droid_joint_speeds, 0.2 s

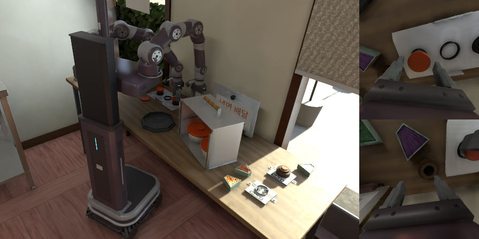R joints 20 55 23 90 2 11 -2, 419 -320 82, 0 1 -100, 34 94 1, 75. L joints -44 72 23 47 0 37 -1, 422 -157 58, 0 0 -100, 70 72 0, 75. Torso joints 831. Base. Camera -1084 -973 946, 75 39 -53, 48 -87 5

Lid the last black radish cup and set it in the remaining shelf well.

[0.00, 0.00, 0.00, 0.00, 0.00, 0.00, 0.00, 0.20, 0.00, -0.35, 0.08, 0.24, 0.00, 0.03, 0.00, 0.20, 0.000, 0.000, 0.000, 0.00]
